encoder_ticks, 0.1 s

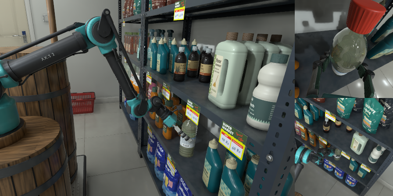R joints -101 65 154 -40 53 -126, 181 802 611, 39 68 -62, 87 -50 0, 69. Camera 937 311 1130, -89 29 -34, 29 95 4
899,2793,3799,1594,2655,619,69

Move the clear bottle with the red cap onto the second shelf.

899,2797,3803,1592,2655,621,60
